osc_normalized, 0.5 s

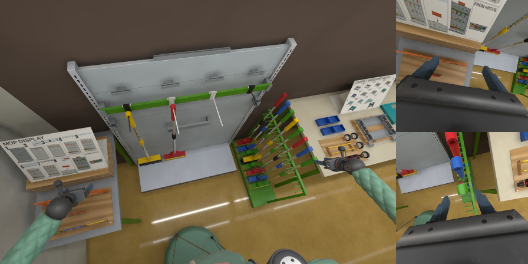R 419 -847 266, 42 -2 -91, -5 -100 0, 60. L 622 502 291, 51 -2 -86, -5 -100 0, 102. Base. Camera 339 67 1355, 37 -20 -91, -28 -95 9

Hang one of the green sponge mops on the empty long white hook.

[0.066, -0.005, -0.129, 0.000, 0.000, 0.000, -0.09, -0.002, 0.003, 0.000, 0.000, 0.000, 0.000, -0.86, 0.000, 0.000, 0.000]
